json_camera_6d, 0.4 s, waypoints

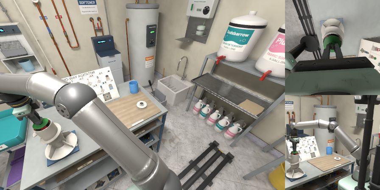R -516 126 561, 0 76 64, -52 -55 65, 17. Base. Camera 735, 0 -76 -65
{"arm": {"position": [-0.516, 0.126, 0.561], "rotation": [-0.851, 0.338, -0.402, -0.525, -0.549, 0.651], "gripper": 0.017}, "base": [0.000, 0.000, 0.000]}

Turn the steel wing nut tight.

{"arm": {"position": [-0.515, 0.125, 0.560], "rotation": [-0.860, 0.329, -0.391, -0.511, -0.554, 0.657], "gripper": 0.046}, "base": [0.000, 0.000, 0.000]}
